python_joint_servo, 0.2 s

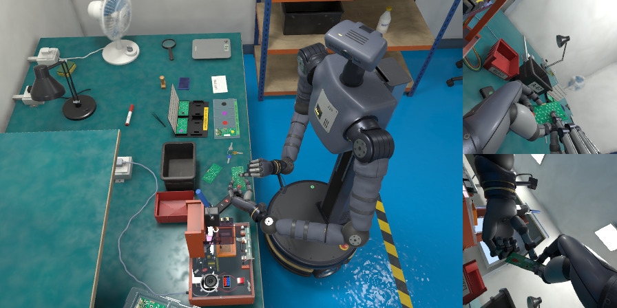R joints -8 11 -51 94 -132 -56 88, 433 -11 158, 97 -23 -7, 17 50 85, 0, tips 16 41 124, 17 52 125, 7 45 63, -10 43 56, -22 42 51. L joints 13 32 -40 90 129 -35 -4, 454 12 146, -27 -96 1, -95 27 13, 25, tips 15 -17 124, 15 -72 125, 6 -43 74, -10 -41 66, -21 -39 59. Torso joints 738. Base. Camera 758 838 1542, -19 -56 -81, -95 32 0
right.servo_j([-0.142, 0.183, -0.892, 1.635, -2.301, -0.984, 1.543])
right.gripper.move(0.000)
right.move_thumb(0.016, 0.041, 0.124)
right.move_index(0.017, 0.052, 0.125)
right.move_middle(0.007, 0.045, 0.063)
right.move_ring(-0.010, 0.043, 0.056)
right.move_little(-0.022, 0.042, 0.051)
left.servo_j([0.221, 0.558, -0.706, 1.573, 2.257, -0.611, -0.077])
left.gripper.move(0.025)
left.move_thumb(0.015, -0.017, 0.124)
left.move_index(0.015, -0.072, 0.125)
left.move_middle(0.006, -0.043, 0.074)
left.move_ring(-0.010, -0.041, 0.066)
left.move_little(-0.021, -0.039, 0.059)
torso.move(0.738)
base.move(0.000, 0.000, 0.000)

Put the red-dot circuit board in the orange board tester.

right.move_thumb(0.018, 0.052, 0.121)
right.move_index(0.018, 0.041, 0.121)
right.move_little(-0.021, 0.041, 0.051)
left.gripper.move(0.020)
left.move_thumb(0.015, -0.020, 0.124)
left.move_index(0.015, -0.065, 0.125)
left.move_middle(0.007, -0.043, 0.075)
